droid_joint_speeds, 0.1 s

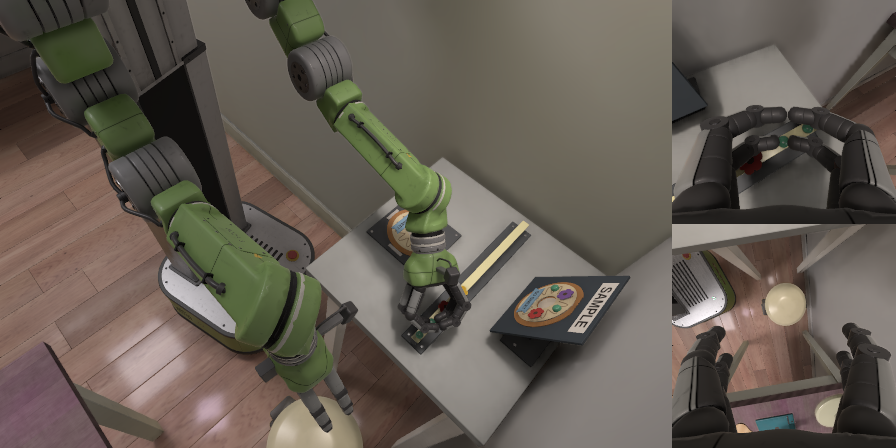R joints 17 -11 66 58 131 139 133, 508 -310 135, 10 5 -99, 93 -37 7, 126, tips 18 -74 147, 18 74 147, -18 74 147, -18 -74 147. L joints -21 7 38 42 39 -51 68, 651 -103 46, 53 -53 -67, -70 -71 0, 0, tips 18 11 129, 18 -5 128, -18 -12 131, -18 12 131. Torso joints 745. Base. Camera 596 -430 775, -25 48 -84, 85 53 5

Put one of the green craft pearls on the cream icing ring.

[0.00, -0.01, 0.01, 0.00, 0.00, 0.00, 0.00, 0.00, 0.000, 0.000, 0.000, 0.000, 0.000, 0.000, 0.000, 0.000, 0.000, 0.000, 0.000, 0.000, 0.01, -0.08, 0.11, 0.07, 0.00, -0.11, 0.08, 1.00, 0.000, 0.000, 0.000, 0.000, 0.000, 0.000, 0.000, 0.000, 0.000, 0.000, 0.000, 0.000, 0.000, 0.000, 0.000, 0.00]
